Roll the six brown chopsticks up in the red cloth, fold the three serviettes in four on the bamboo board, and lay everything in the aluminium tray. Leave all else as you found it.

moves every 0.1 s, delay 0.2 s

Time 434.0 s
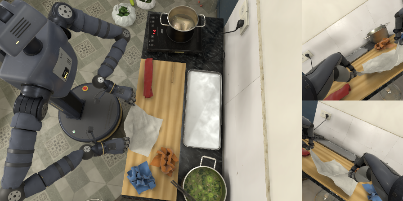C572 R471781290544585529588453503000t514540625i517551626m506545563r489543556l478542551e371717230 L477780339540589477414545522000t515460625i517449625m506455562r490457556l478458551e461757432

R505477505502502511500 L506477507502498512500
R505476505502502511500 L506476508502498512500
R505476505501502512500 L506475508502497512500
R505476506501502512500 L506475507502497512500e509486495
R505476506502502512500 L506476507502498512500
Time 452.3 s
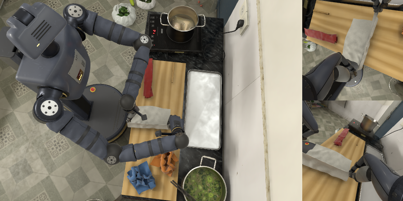C572 R526785311482598502514500599000t512541625i517550625m506545563r489543556l478542551e459743268 L471785317461580454451440437000t516459625i516448626m506455562r490457556l478458551e491728401

R502508516 L501508516501496499500
R501509516 L501509516501496499500
R501509515 L500509516501496499500
R502509515 L501509516501496499500
R502510515 L501510515501496499500
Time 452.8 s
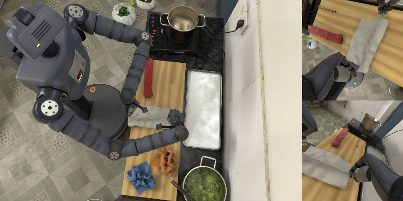C572 R527789320482598502514500599000t512541625i517550625m506545563r489543556l478542551e461746273 L472789326466581452454441433000t516459625i516448626m506455562r490457556l478458551e491733409

R501511515 L500511514501497499500
R501511514 L501511514501497499500
R502511513 L501512513501496499500
R502512513 L501513513501496498500
R501513512 L500513512501497498500
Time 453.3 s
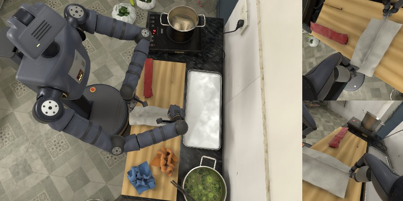C572 R528795327482598503514500599000t512541625i517550625m506545563r489543556l478542551e462748278 L473795334471582451458443429000t516459625i516448626m506455562r490457556l478458551e490736416

R501514512499500500500 L500513511501497499500
R501514512498500500500 L500513511501497499500
R501514512497500500500 L500514509501497499500e495511508
R501514510496500500500 L500514508501497499500e492517507
R500512508496500500500 L501512507501497499500e493514506
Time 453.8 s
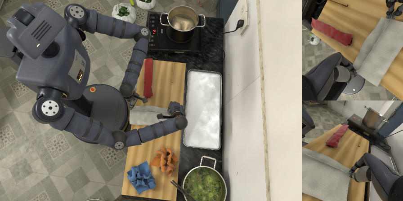C572 R529802334482598501514502599000t512541625i517550625m506545563r489543556l478542551e463750284 L473802340477584451461446426000t516459625i516448626m506455562r490457556l478458551e489739421

R500508506497500500500 L500508505500498499500
R500504504 L500504502500499499500
hold
hold
hold
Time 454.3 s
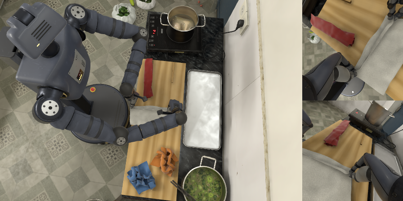C572 R529807337482598496513507599000t512541625i517550625m506545563r489543556l478542551e465750289 L474807343480585451463447424000t516459625i516448626m506455562r490457556l478458551e487745424

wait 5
R501500500499500500500t504510497i502492497m500500501r500500501l500500501 L501500500504503498500t500491497i502510497m500500501
R501501501t503503498i500499499m500499504r500498504 L502500500508505495500t499498499i500503499m500501505r500502504l501501503
R501501501499500500500t503494499i498511501m500499506r501496505l501499504 L503500499509506494500t499506500i499494500m500499507r501504505l501503505
R500501501498500500500t502491500i497513501m500498508r500498508l501496506 L503501499510506495500t499509500i498487501m500501509r500502509l501502507
R501500501498500500500t503492499i498516500m500499508r500499506l501498507 L503501500510506495500t499509499i498485500m500501508
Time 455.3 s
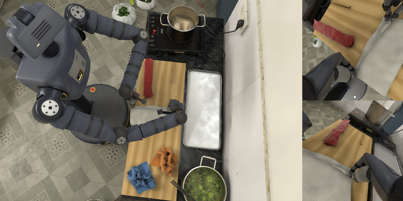C572 R529807338482598495514508599000t513540625i518550625m506545564r490543557l478542551e465750289 L474807343481588456458453423000t516460625i517448626m506456564r490457557l478458552e487744421

R501500501t501495500i499509499r500501504 L502500500509506495500t500506500m500501505l500500503
R500500501499500500500i500503499r500500502l500500502 Lt500502500i499489498r500500502l500500502
R500500501i500499500l500500501 L501501500502501499500i499493498
Lt500499500
Rt500501500
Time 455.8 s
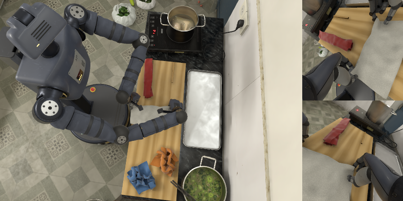C572 R530807338482598492514510599008t515531624i515564625m506543574r490540566l478539559e465749290 L476807343485595472447468421008t515470625i515437624m506456575r490460566l479461559e488741412

Li500498501
R500500501 L500500500500500499500i500499502
R499501503 L501500501502501498500
R498501506 L502501502503503497500
R497501510500501500500 L503501504505505496500i499499501
R497501513 L504501506506507496500
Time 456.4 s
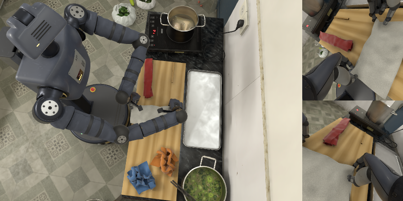C572 R530807338482598492514510599006t515531624i515562625m506543574r490540566l478539559e466749291 L476807344486596474446471421007t515469625i516436625m506456574r490460566l479461560e488741411

R496501514500502500500 L505501508506508495500
R497501513 L505500510506507495500i499498501e503492497
R498501509500502500500 L504500510504506497500e503492499
R498499507500502500500 L502500508503506498500
R498495503500504500500 L500497506502506497500i500500501
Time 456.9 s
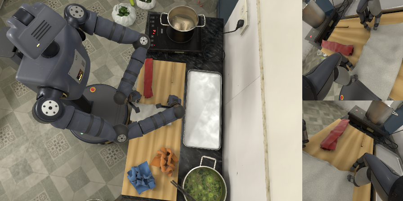C572 R528808344482598493516510598006t515531624i515562625m506543574r490540566l478539559e465751292 L478808347491598484436482426007t515469625i515437625m506456574r490460566l479461560e489738409

R497491500500507500500 L498494503501508496500
R496486497500511500500e494501481 L496490502502511494500i500502500
R494483496500513500500 L495488502503513492500i500502499
R493484495501514501500 L494487503503514491500
R490487493501515501500 L494488504503514491500
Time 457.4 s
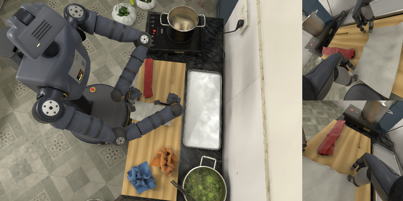C572 R527804346481598495527511596006t515531624i515562625m506543574r490540566l478539559e463752288 L479805351497599490424491436007t515469625i515436626m506456574r490460566l479461560e490734409

R487492488500515501500 L494488503502514491500
R483495484501514501500 L493490502502514491500e502487490
R481497481501514501500 L493494501501514490500e500492489
R481498481501514501500 L492498500500513490500e497503492
R481498482501514501500 L491500500500513490500e496511496
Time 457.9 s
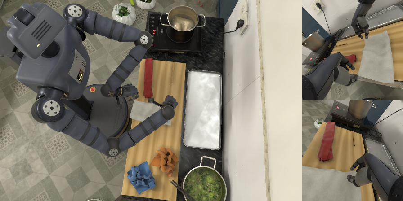C572 R520798341479598501551510585006t515531624i515562625m506543574r490540566l478539559e455755275 L476799353512599493409508458006t515469625i515438626m506456575r490460566l479461560e492728405

R481498482501514501500 L491501500500513489500e495511493
R480498481501513501500 L490502500499512489500e496501484
R480498481501513501500 L490502499499512489500e496487472
R481498481501514501500 L491501498499513489500e493480464
R481498481500514501500 L491501499499513489500e489479459
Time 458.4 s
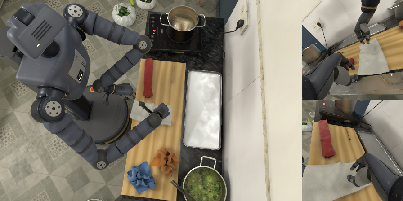C572 R511797332479598508570509571006t515531624i515562625m506543574r490540566l478539559e441758261 L472798352527596489405525479006t515469625i515438626m506456575r490460566l479461560e490730400

R481498482500514501500 L492501500499512490500e485481458
R483498485501512501500 L496501500500508493500e489488472
R490499491501507501500
L500500500
hold
